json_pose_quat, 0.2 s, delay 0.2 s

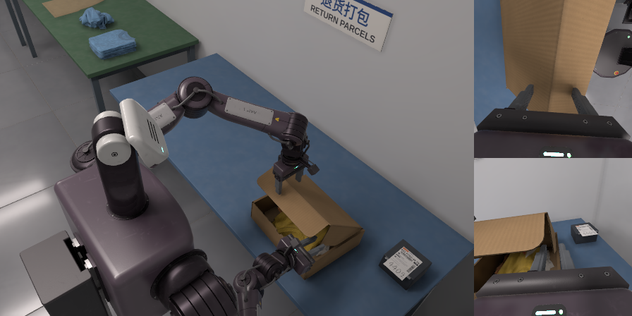R 557 -134 998, 97 -5 -24, -7 -100 -4, 24. L 612 62 1063, 7 0 -100, -100 3 -7, 78. Base. Camera -97 -502 2042, 46 55 -70, 78 -62 4
{"right": {"position": [0.557, -0.134, 0.998], "rotation": [0.003, 0.786, -0.039, 0.616], "gripper": 0.024}, "left": {"position": [0.612, 0.062, 1.063], "rotation": [0.024, -0.697, 0.716, -0.025], "gripper": 0.078}, "base": [0.000, 0.000, 0.000]}

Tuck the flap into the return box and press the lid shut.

{"right": {"position": [0.535, -0.194, 1.024], "rotation": [0.003, 0.839, -0.018, 0.543]}, "left": {"position": [0.607, 0.064, 1.057], "rotation": [0.025, -0.696, 0.717, -0.025], "gripper": 0.082}}
